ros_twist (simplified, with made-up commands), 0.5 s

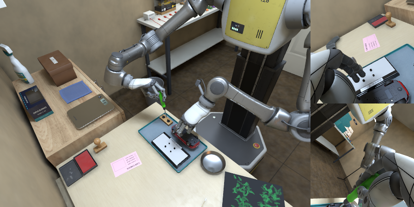R 547 -127 176, -15 57 -81, -67 54 50, 3, tips 21 58 125, 26 78 138, 6 78 139, -11 43 71. L 522 35 103, 0 -17 -99, -100 -1 0, 66, tips 12 -11 134, 25 -94 135, 7 -92 135, -11 -43 71. Base. Camera 919 392 777, -40 -59 -70, -77 63 -8

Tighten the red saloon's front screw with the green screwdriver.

right_twist: {linear: {x: 0.000, y: 0.001, z: 0.000}, angular: {x: 0.00, y: 0.00, z: 0.00}}
right_gripper: {position: 0.000}
right_thumb: {thumb_x: 0.000, thumb_y: 0.000, thumb_z: 0.000}
right_index: {index_x: 0.000, index_y: 0.000, index_z: 0.000}
right_middle: {middle_x: 0.000, middle_y: 0.000, middle_z: 0.000}
right_ring: {ring_x: 0.000, ring_y: 0.000, ring_z: 0.000}
left_twist: {linear: {x: 0.000, y: 0.001, z: -0.036}, angular: {x: 0.03, y: -0.10, z: 0.00}}
left_gripper: {position: 0.069}
left_thumb: {thumb_x: 0.000, thumb_y: 0.006, thumb_z: 0.000}
left_index: {index_x: 0.000, index_y: 0.000, index_z: 0.000}
left_middle: {middle_x: 0.000, middle_y: -0.004, middle_z: 0.000}
left_ring: {ring_x: 0.002, ring_y: -0.001, ring_z: 0.000}
cmd_vel: {linear: {x: 0.000, y: 0.000}, angular: {z: 0.000}}
